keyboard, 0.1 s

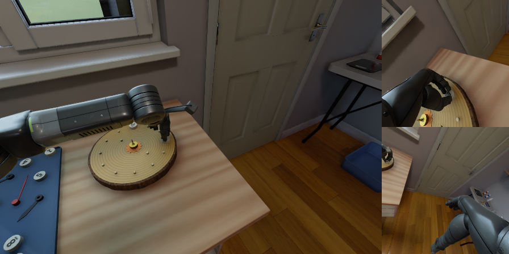R 388 103 95, 0 100 1, 5 -1 100, 96, tips 15 -12 123, 21 106 124, 4 106 125, -13 107 122, -28 104 102. L -94 407 429, 0 100 1, 7 1 -100, 10, tips 15 -34 125, 24 -59 126, 6 -59 125, -10 -41 66, -21 -39 60. Base. Head 3 29. Camera 465, -1 65 76, 100 1 0

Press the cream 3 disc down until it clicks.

L> f3 s1
